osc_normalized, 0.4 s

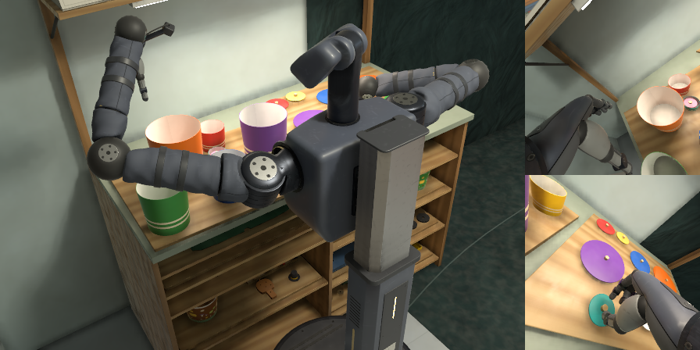R 464 -370 52, 0 0 -100, 98 -19 0, 13, tips 15 27 124, 15 66 125, 7 44 74, -10 40 66, -21 39 59. L 519 321 405, 0 0 -100, -100 0 0, 96, tips 15 12 123, 21 -106 124, 4 -106 125, -13 -107 122, -28 -104 102. Base. Camera -781 719 1056, 69 -41 -59, -55 -84 -6

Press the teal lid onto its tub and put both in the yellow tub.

[-0.004, -0.003, -0.086, -0.006, -0.003, 0.000, 0.89, 0.001, 0.014, 0.000, 0.001, -0.026, 0.001, 0.000, 0.000, 0.000, 0.000, 0.000, 0.000, 0.000, 0.000, 0.000, 0.000, 0.000, 0.000, 0.000, 0.000, 0.000, -1.00, 0.000, 0.000, 0.000, 0.000, 0.000, 0.000, 0.000, 0.000, 0.000, 0.000, 0.000, 0.000, 0.000, 0.000, 0.000, 0.000, 0.000, 0.000]
